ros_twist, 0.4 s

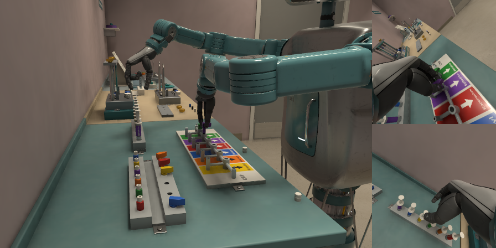R 632 -195 194, -2 24 -97, 100 10 0, 21, tips 15 22 124, 15 72 125, 6 44 74. L 411 -119 77, 0 0 -100, -15 99 0, 7, tips 15 -36 124, 24 -57 125, 6 -58 125. Base. Camera 573 833 335, -10 -96 -26, -99 10 0

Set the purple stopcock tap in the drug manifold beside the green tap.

right_twist: {linear: {x: 0.000, y: 0.000, z: 0.000}, angular: {x: 0.00, y: 0.00, z: 0.00}}
right_gripper: {position: 0.021}
right_thumb: {thumb_x: 0.000, thumb_y: 0.000, thumb_z: 0.000}
right_index: {index_x: 0.000, index_y: 0.000, index_z: 0.000}
right_middle: {middle_x: 0.000, middle_y: 0.000, middle_z: 0.000}
left_twist: {linear: {x: -0.001, y: 0.000, z: -0.016}, angular: {x: 0.00, y: 0.00, z: 0.00}}
left_gripper: {position: 0.000}
left_thumb: {thumb_x: 0.000, thumb_y: 0.000, thumb_z: 0.000}
left_index: {index_x: 0.000, index_y: 0.000, index_z: 0.000}
left_middle: {middle_x: 0.000, middle_y: 0.000, middle_z: 0.000}
cmd_vel: {linear: {x: 0.000, y: 0.000}, angular: {z: 0.000}}
